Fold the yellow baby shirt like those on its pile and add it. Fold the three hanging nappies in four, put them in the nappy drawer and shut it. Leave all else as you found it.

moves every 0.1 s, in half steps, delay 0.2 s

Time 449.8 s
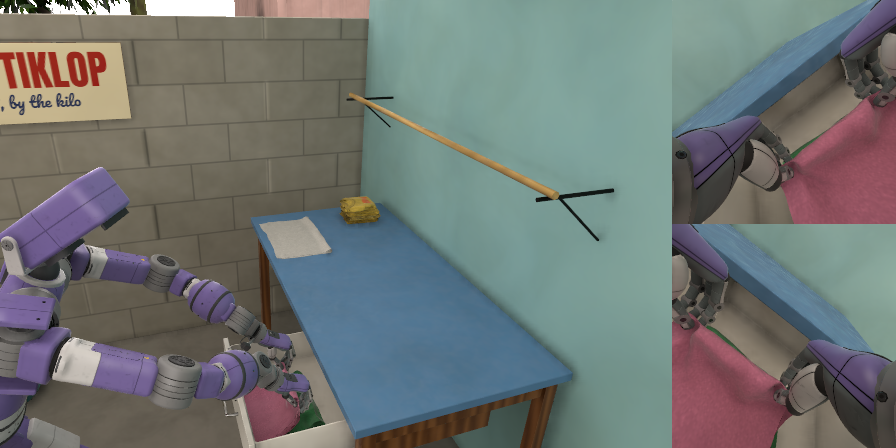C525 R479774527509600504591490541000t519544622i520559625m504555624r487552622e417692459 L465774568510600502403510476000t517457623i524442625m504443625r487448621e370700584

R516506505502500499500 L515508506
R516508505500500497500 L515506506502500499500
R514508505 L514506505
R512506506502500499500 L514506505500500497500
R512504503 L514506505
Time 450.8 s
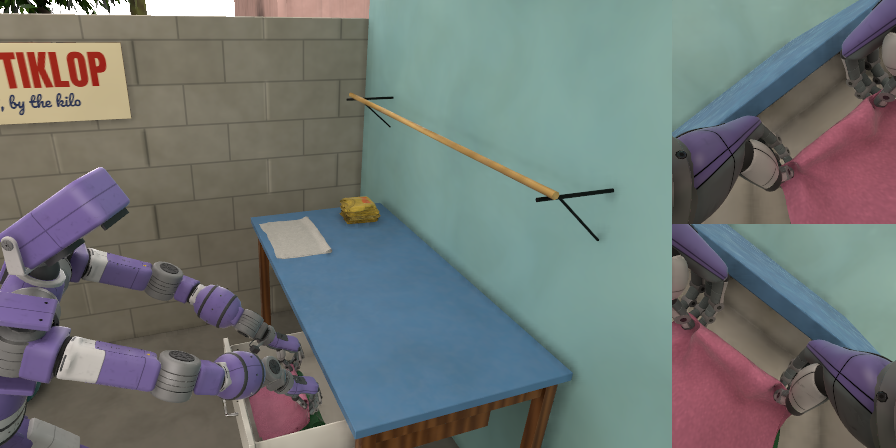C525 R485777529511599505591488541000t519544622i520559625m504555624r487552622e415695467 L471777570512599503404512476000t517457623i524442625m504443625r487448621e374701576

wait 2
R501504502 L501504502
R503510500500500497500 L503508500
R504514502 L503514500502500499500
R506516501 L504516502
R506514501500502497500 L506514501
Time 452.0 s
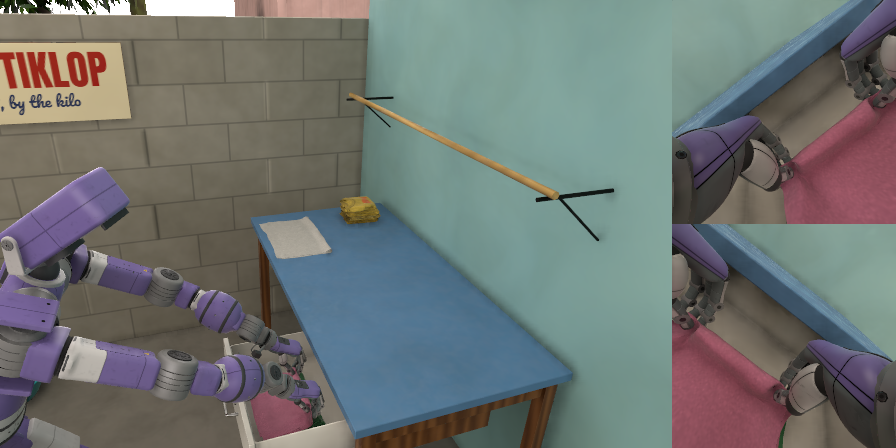C525 R487781530513599506590486540000t519543622i521559626m504556625r487554622e411699473 L473781570514599503404514476000t516457623i521442625m504443625r487447621e376703571

R503498500500500497500t496489502i500504500m500506501r500505500 L503498500500500497500t498511501i500495500m500495500r500494500
R503498500t499495501i500502500m500503500 L503498500500500497500t499505500i500498500m500498500r500498500
R503500500500500497500t500496500i500504500m500504500r500504500 L503500500500500497500t500505500i500496500m500496500r500495500
R503500500503500498500t500499500i500502500m500501500r500502500 L503500500500500497500t500502500r500497500
R503498500503500498500t500496500i500504500m500504500r500505500 L504498502500500497500t500504500i500495500m500495500r500495500
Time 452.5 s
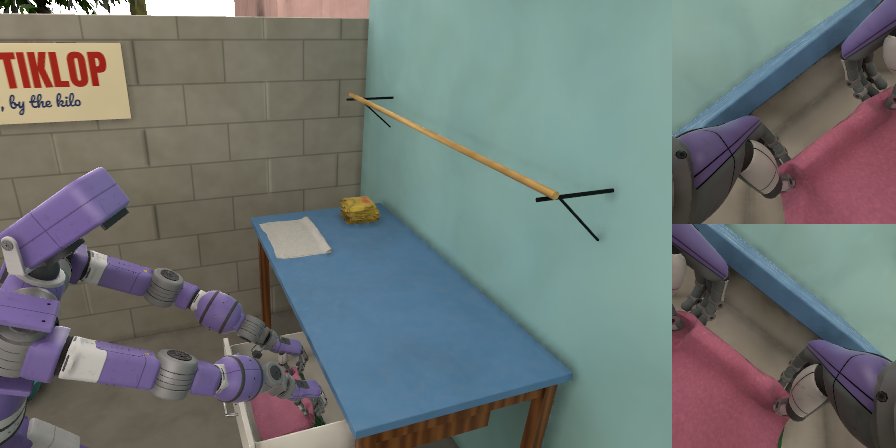C525 R488781530515599506590483540015t515532625i521561626m504562625r487562622e411700473 L474780571516599504404516476015t515468624i521439625m504439625r487438621e376703570

R503498500t500498500i500501500m500501500r500502500 L503498500500500497500t500502500i500498500m500498500r500498500
R502498503500500497500t500495500i500505500m500505500r500505500 L503498500500500497500t500504500i500495500m500496500r500496500
R502498503t500499500i500502500m500501500r500501500 L501498502500500497500t500502500i500498500m500498500
R503498500500500497500t500496500i500504500m500504500r500504500 L504498502500500497500t500504500i500497500m500497500r500496500
R504498499502500496500t501499500i500501500m500501500r500501500 L504498502502500496500i500498500m500498500
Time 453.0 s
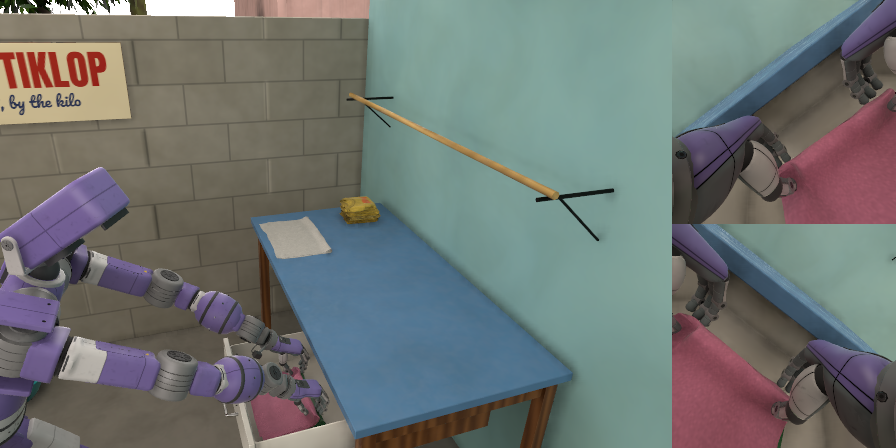C525 R489780531517598508590481540024t514527625i521566626m504566625r487567622e411700473 L475780571518598504405518476024t515473624i521433625m504433625r487433621e376704570

R506496501t501497500i500503500m500503500r500503500 L504496502502500496500i500497500m500497500
R504494502502500496500t500499500i500501500r500501500 L504494502t500502500r500498500
R502490503t500497500i500502500m500503500r500502500 L503492500500500497500
R502490499t500498500m500501500 L502490499t500502500i500499500m500499500
R500488500i500502500m500501500r500502500 L498488501
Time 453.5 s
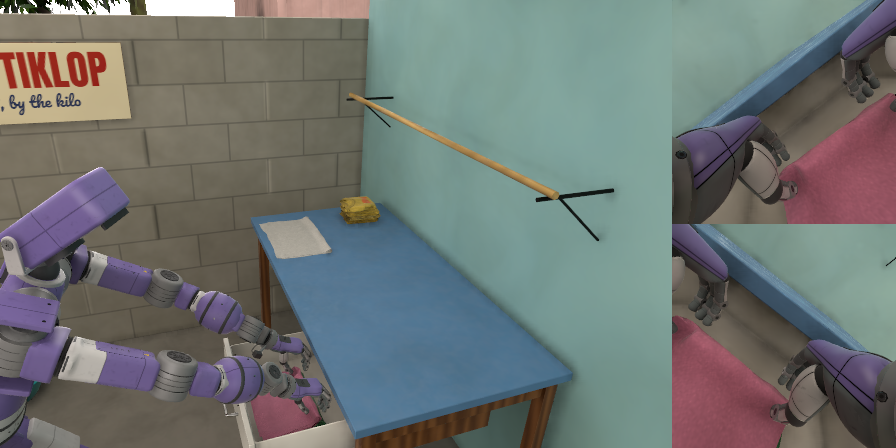C525 R490779531521597509589478540031t515524625i521570626m504570625r487570622e411700472 L476778571521598505405522476032t515477624i521430625m504430625r487429621e376704571

R497486500t500499500m500501500 L496484501i500499500m500499500e497488522
R493480498 L493480498
R490476497t500499500i500501500m500501500e518474471 L492476496i500499500m500499500r500499500
R488472494 L488474494
R485470494500500503500t500499500m500501500r500501500 L485470497500500503500t501501500i500499500
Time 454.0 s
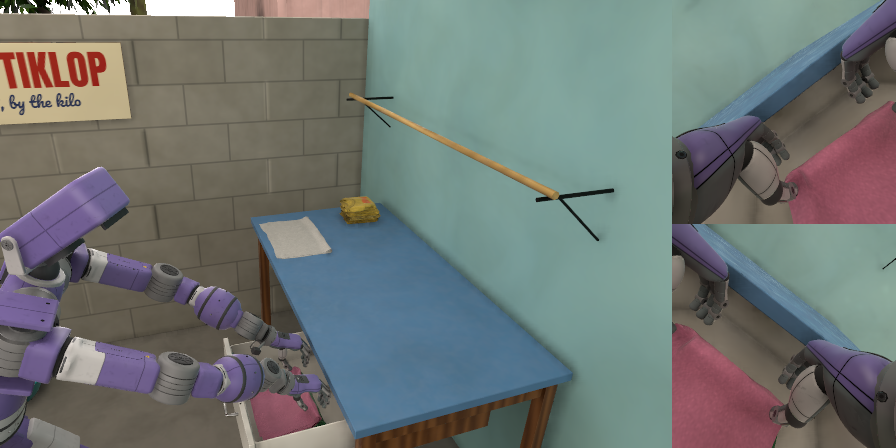C525 R489775531521597509589477540034t515522625i521572626m504572625r487572622e413698468 L475774571522597506405522476034t514478624i521429625m504428625r487428621e375702575

R485470494 L485470497
R486470495t500499500i500501500 L486470495t500501500m500499500r501499500
R486466495500500503500 L485466494500500503500t500501500
R484462495498500504500t500499500m500501500r500501500 L485464494t500501500i500499500r500499500
R481458495 L482458493498500504500
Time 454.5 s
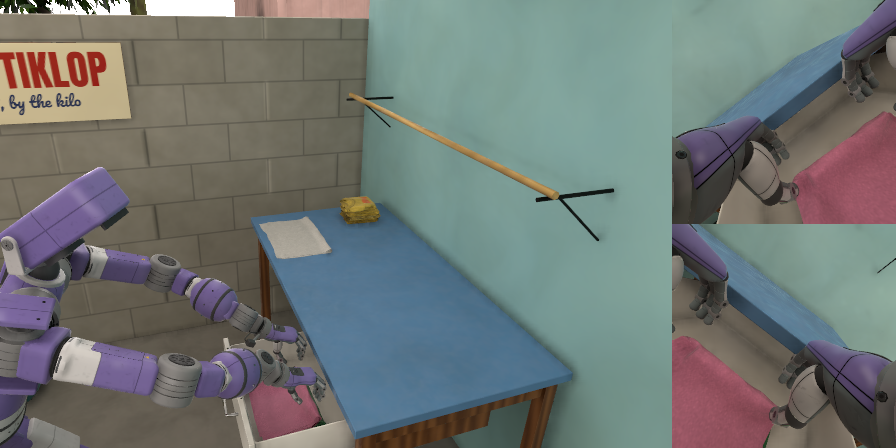C525 R485766529519598509589479540036t515521625i521573626m504573626r487573622e418690458 L470765570520598506405521476036t515479624i521427625m504427625r488427621e371698585

R480456493498500504500t500499500i500501500 L480454493498500504500t500501500m500499500r500499500e490472530
R478450492498500504500 L478448492498500504500e490468530
R478448492498500504500t500499500m500501500r501501500 L478450492498500504500t500501500i500499500e491470527
R480452493498500504500 L478452492499500506500
R480456493498500504500t500499500i500501500r500501500e507462482 L480454493499500506500t500501500m500499500r500499500
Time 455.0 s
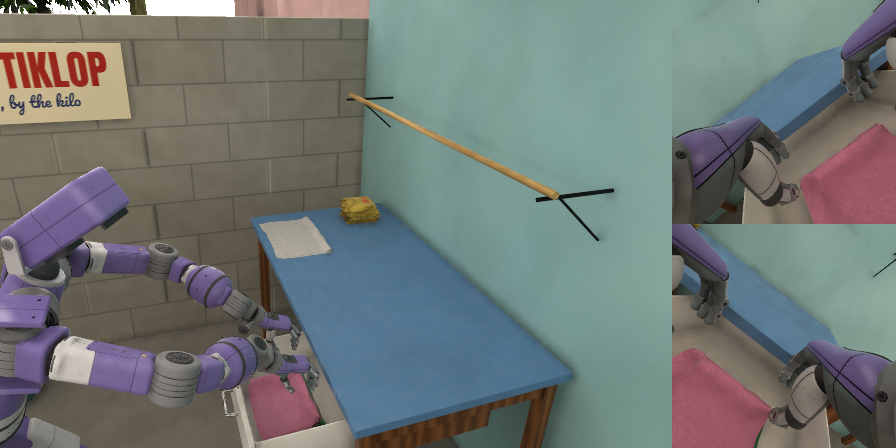C525 R480754527517598507590481540038t515520625i521574626m504574626r487574622e420683451 L465754568517598505405518476038t515480624i521426625m504426626r488426621e368693592

R482460493498500504500e505466484 L484460495
R486464495498500504500t500499500m500501500r500501500 L486466495498500504500t500501500i500499500
R489476496 L489476496
R493484498500500503500 L493482498
R497494500
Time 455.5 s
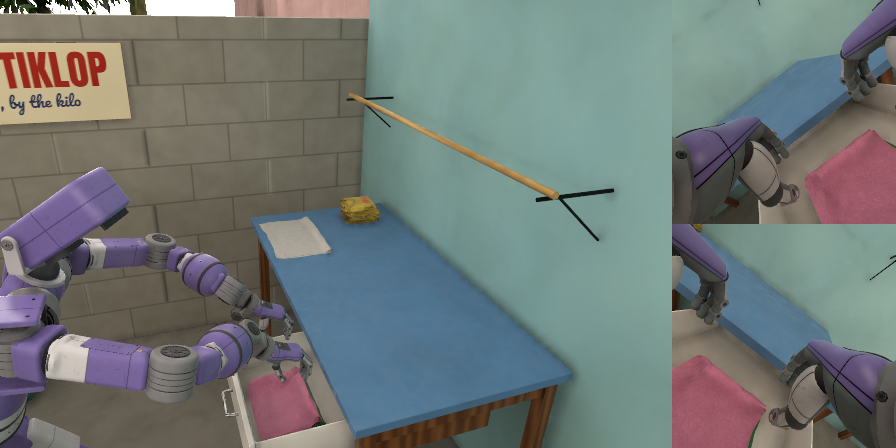C525 R474743525514599506590485540041t514519625i521575626m504575626r488576622e422674445 L460743566514599504404514476041t515481624i521425625m504425626r488425621e366686598

R498498501
hold
hold
R503496498500496500500t501498500i500502500m500501500r500502500 L498496494500498500500t500503500i500498500m500497500r500497500
R507492492498492501500t501494500i500505500m500505500r500505500 L493492488500492503500t500506500i500495500m500494500r500494500
R510486487498486501500 L488486479500486503500
